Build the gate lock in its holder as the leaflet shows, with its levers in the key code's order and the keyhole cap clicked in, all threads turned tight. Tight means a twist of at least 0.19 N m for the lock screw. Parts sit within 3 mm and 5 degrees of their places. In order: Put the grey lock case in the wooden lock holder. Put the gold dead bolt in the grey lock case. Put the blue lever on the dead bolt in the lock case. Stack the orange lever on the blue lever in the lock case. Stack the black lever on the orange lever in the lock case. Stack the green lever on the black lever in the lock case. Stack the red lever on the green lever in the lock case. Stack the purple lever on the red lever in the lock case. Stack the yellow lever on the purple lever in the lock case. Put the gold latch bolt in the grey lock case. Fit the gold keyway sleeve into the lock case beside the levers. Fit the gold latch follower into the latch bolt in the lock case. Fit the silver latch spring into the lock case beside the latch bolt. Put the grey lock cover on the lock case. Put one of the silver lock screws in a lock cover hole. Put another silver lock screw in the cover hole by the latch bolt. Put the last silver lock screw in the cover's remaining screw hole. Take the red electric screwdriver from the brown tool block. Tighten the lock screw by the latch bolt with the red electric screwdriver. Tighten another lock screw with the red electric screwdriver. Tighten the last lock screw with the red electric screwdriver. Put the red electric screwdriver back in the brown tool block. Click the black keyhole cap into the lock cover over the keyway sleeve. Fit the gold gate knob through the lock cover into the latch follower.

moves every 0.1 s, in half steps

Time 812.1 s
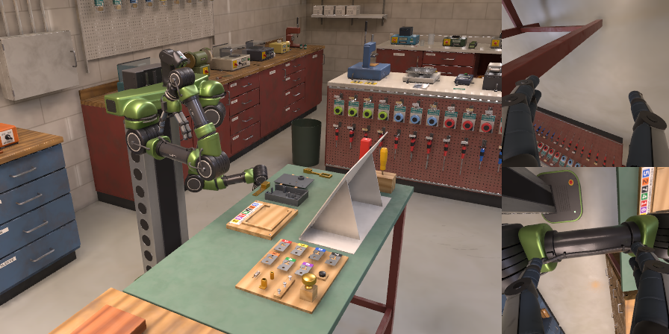C522 R420633692500600500580500441126t500425646i512574647m488574647e459657663 L520783819547588508428533561126t500575645i512426647m488426647e421737809

R499500502
R496494502502502504500 L497500500500504503500
R490486502504504511500 L494500500502510504500
R482472503507508522500 L489502501504520511500
R476460503509510532500 L484502500505528515500
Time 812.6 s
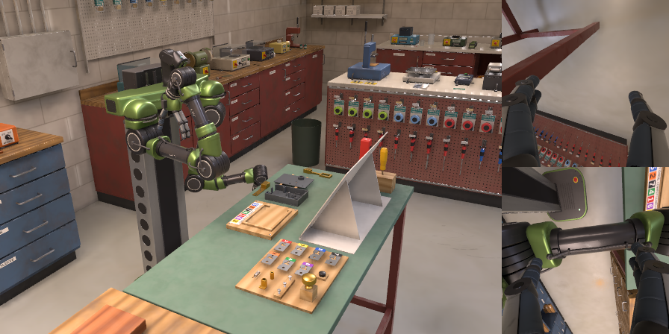C522 R418631692493600502578507438126t500425646i512574647m488574647e459657663 L519783818545589506431530566126t500575645i512426647m488426647e421737809

R472450502511512539500 L480504498507534519500
R472442502513512543500 L476504500507536522500
R472438502511512545500 L473504500506538524500
R473434500510512546500 L473502503507538525500
R474430499509512548500 L472500505507538525500
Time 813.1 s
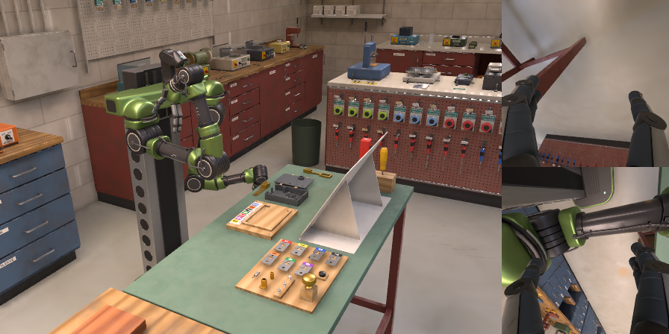C522 R412618693464592512566535434126t500425646i512574647m488574647e459657663 L514784818531595500447517583126t500575645i512426647m488426647e421737809

R477428496509510548500 L471500506507538525500
R480424496509508548500 L469500508506536527500
R483422493509506548500 L468500509506536527500
R485420490507506549500 L470498510506532524500
R489418488507504549500 L474498509506526521500
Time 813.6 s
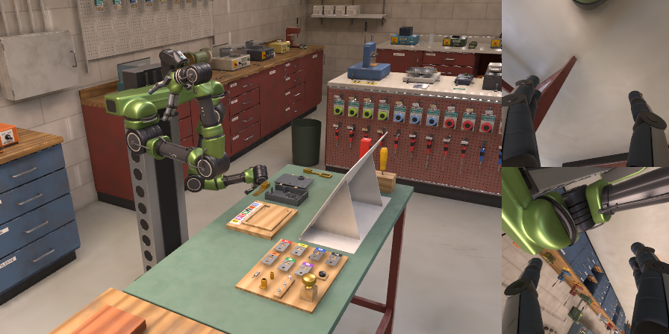C522 R408604691439577519549556433126t500425646i512574647m488574647e459656663 L508784820514599499466506594126t500575645i512426647m488426647e421737809

R491416486505504549500 L481498507504518514500
R495416485505502549500
R497414482505500549500 L496498502
R502412480505498549500
R504410477505496549500
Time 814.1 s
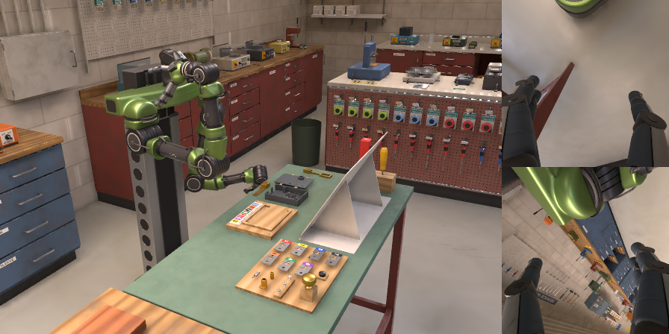C522 R407584687415548522524572435126t500425646i512574647m488574647e459656663 L506784820508600499473503596126t500575645i512426647m488426647e420737809

R510410474505496549500
R512410471505494549500
R515410468505494549500
R518412468505492549500
R522412466506490548500
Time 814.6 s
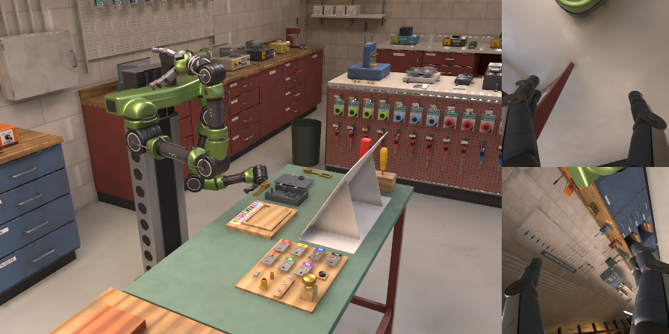C522 R410565681403516519500578438126t500425646i512574647m488574647e459656663 L506784820508600500473503596126t500575645i512426647m488426647e420737809

R526414464506488548500
R529414461504486546500
R531416458504484546500
R535418457504482546500
R538422456507480546500
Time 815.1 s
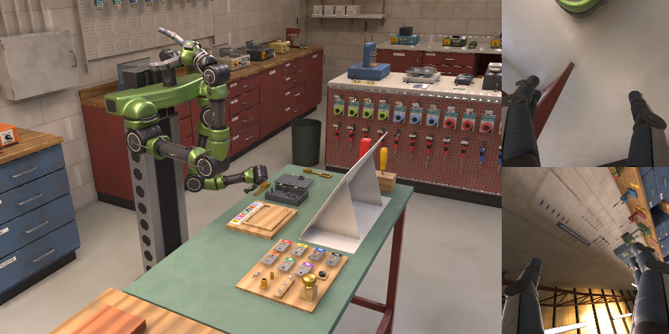C522 R417547672402483509481577439126t500425646i512574647m488574647e459655663 L506784820508600499473503596126t500575645i512426647m488426647e420737809

R540424455507480546500
R542428455506478545500
R544432453507476543500
R545434452507474543500
R547438453508474542500
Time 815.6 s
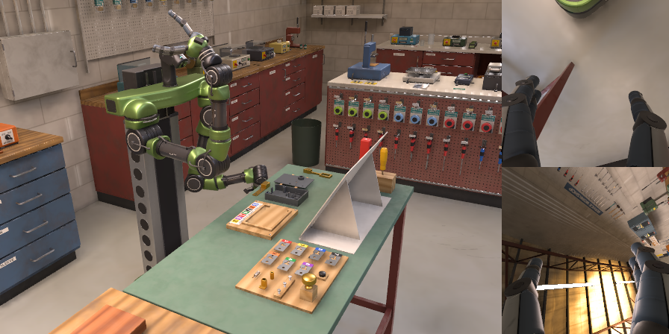C522 R425533663410456495468573439126t500425646i512574647m488574647e459655663 L506784820508600500473503596126t500575645i512426647m488426647e420737809

R548442454508472542500
R548446454510472540500
R548452454510470538500
R548456457511468536500
R547460459511468536500
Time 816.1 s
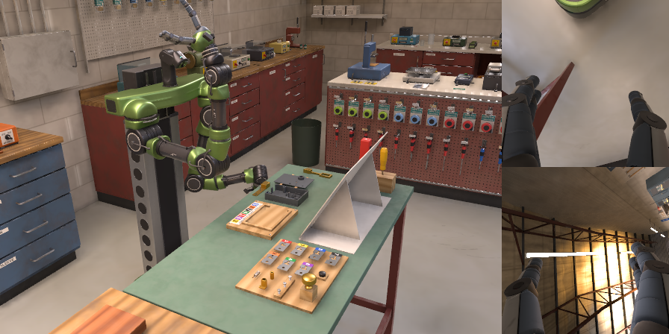C522 R437521652431433473462566436126t500425646i512574647m488574647e459655663 L506784820508600500473503596126t500575645i512426647m488426647e420737809

R544464462512466535500
R542470465514466533500
R539476468513464530500
R538480472515462529500
R534486477515462529500
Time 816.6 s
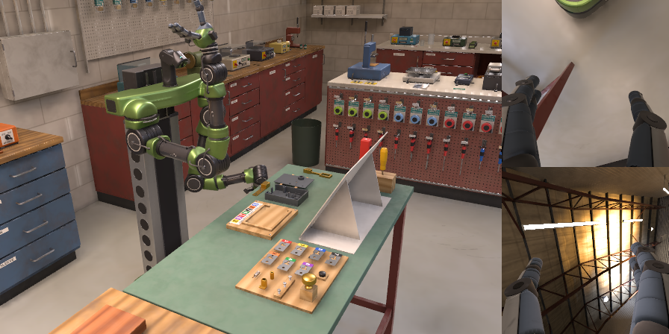C522 R446516645453424454463564433126t500425646i512574647m488574647e459655663 L506784820508600500473503596126t500575645i512426647m488426647e420737809

R529490483516460527500
R523496489516460524500
R517502493517460523500
R511508499517460520500
R505514507518458519500
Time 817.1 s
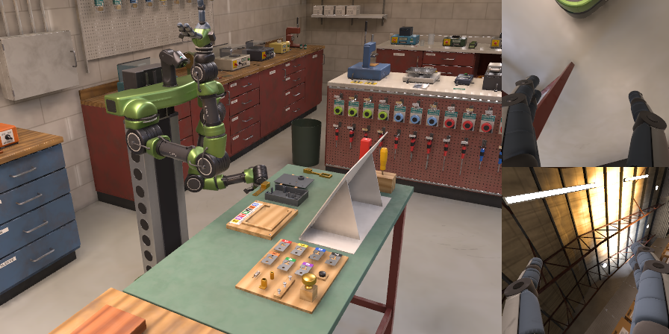C522 R452515642485425435472566430126t500425646i512574647m488574647e459655663 L506784820508600499473503596126t500575645i512426647m488426647e420737809

R498518514518458516500
R490526523519456514500
R482532532519456511500
R480534535516460509500
R478532534513466506500
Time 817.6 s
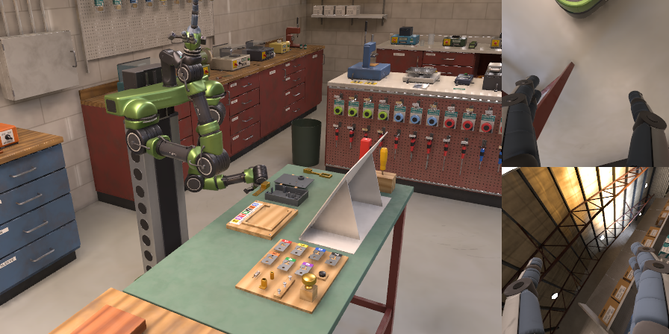C522 R451521647513434426486573433126t500425646i512574647m488574647e459654663 L506784820508600499473503596126t500575645i512426647m488426647e420737809

R483522525510476504500
hold
R493504508
hold
hold
hold
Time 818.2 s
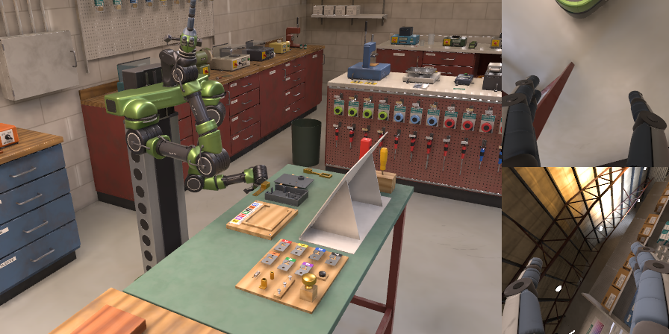C522 R450524649519437425491575434126t500425646i512574647m488574647e459654663 L506784820508600499473503596126t500575645i512426647m488426647e420737809

hold
hold
R495498503
hold
hold
R496498502
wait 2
R496496502 L499498502
R496492502e500494500 L499494502e503494500
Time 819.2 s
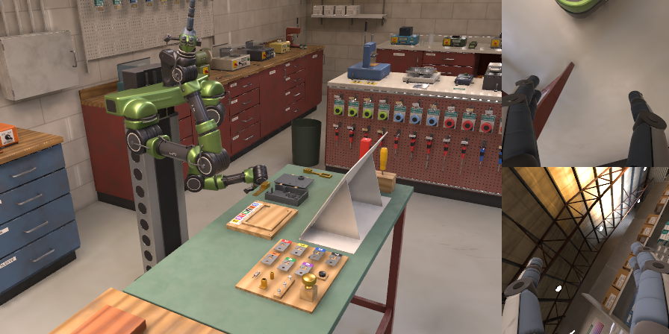C522 R449524649519437425491575434126t500425646i512574647m488574647e459654663 L506784820508600499473503596126t500575645i512426647m488426647e420737809

R496486502e500488500 L499486502e503488500
R499478502e500480500 L499478502e503478500
R499468502e500472500 L499468502e503470500
R499460502e500462500 L500460500e503460500
R497452503e500454500 L500452500e502452501
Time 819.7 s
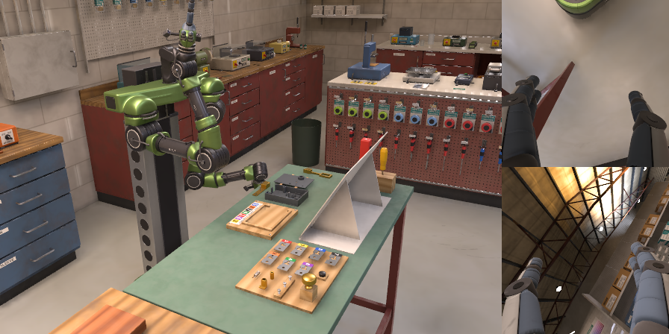C522 R449519649519437425491575434126t500425646i512574647m488574647e459649663 L506779820508600499473503596126t500575645i512426647m488426647e420732809

R496444502e500446500 L498444499e503448500
R496436502e500438500 L497436500e503448500
R496436502e500438500 L497438500e503448500
R497440503e500442500 L499440502e503448500
R497444503e500446500 L499444502e503448500
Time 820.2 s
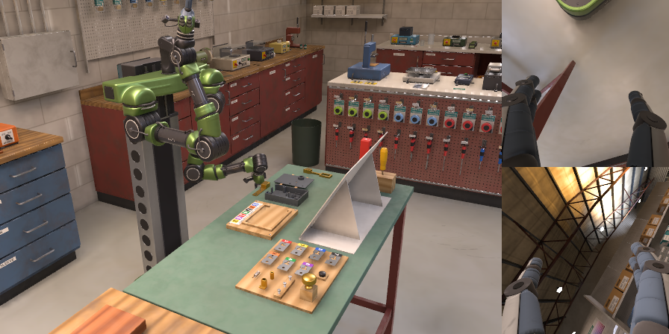C522 R449507649519437425491575434126t500425646i512574647m488574647e459637663 L506767820508600499473503596126t500575645i512426647m488426647e421722809

R499446502e500448500 L499446502e503448500
R497446500e500448500 L499446502e503448500
R496448502e500450500 L499448502e503448500
R496446502e500448500 L499446502e503448500
R497448503e500450500 L499448502e503448500
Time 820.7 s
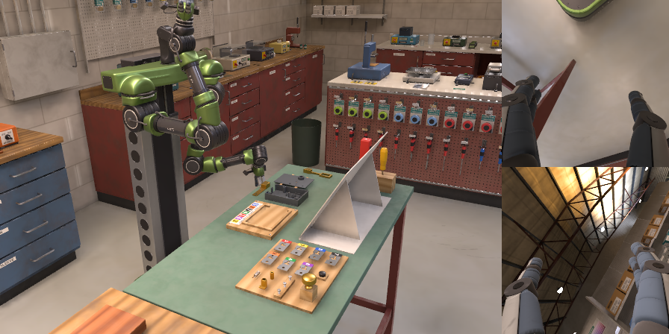C522 R449496649519437425491575434126t500425646i512574647m488574647e459626663 L506756820508600499473503596126t500575645i512426647m488426647e421711809

R497448503e500450500 L500448500e503448500
R497448503e500450500 L500448500e502448501
R496448502e500450500 L498448499e502448501
R497448500e500450500 L497448500e502448501
R497448500e500450500 L497448500e502448501
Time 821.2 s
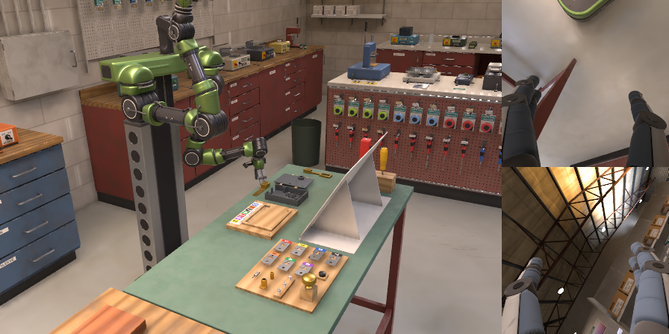C522 R449486649519437425491575434126t500425646i512574647m488574647e459615663 L506746820508600500473503596126t500575645i512426647m488426647e421700809

R497448500e500450500 L499448502e503448500
R497446503e500448500 L499448502e503448500
R497446503e500448500 L499448502e503448500
R497446503e500448500 L499446502e503448500
R497446503e500448500 L499446502e503448500
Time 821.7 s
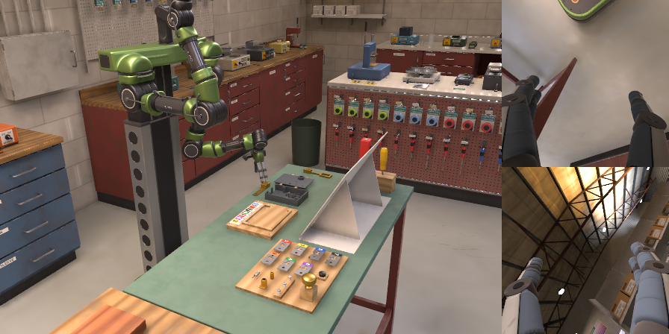C522 R449475649519437425491575434126t500425646i512574647m488574647e459605663 L506735820508600499473503596126t500575645i512426647m488426647e421690809

R496446502e500448500 L499446502e503448500
R496446502e500448500 L499446502e503448500
R496448502e500450500 L499448502e503448500
R496448502e500450500 L499448502e503448500
R497448503e500450500 L497448500e502448501
